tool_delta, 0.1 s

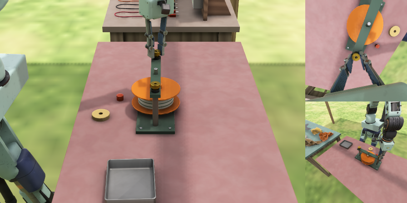R 7 646 1443, -1 100 1, -83 -1 -56, 26. Base. Camera 805, 0 50 86, 100 1 0

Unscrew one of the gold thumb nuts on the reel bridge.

R500500500501500445474 B500500500
